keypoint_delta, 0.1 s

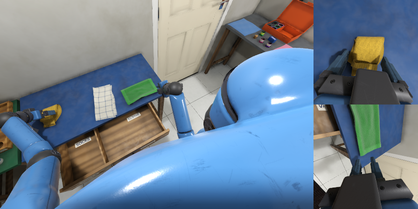R 19 665 475, -32 77 56, -38 -64 67, 28. L -721 710 304, -16 86 49, 95 0 31, 94. Base. Camera 1543, 0 88 47, 100 0 0

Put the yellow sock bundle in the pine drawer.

R500500500 L499525501499500499499500499
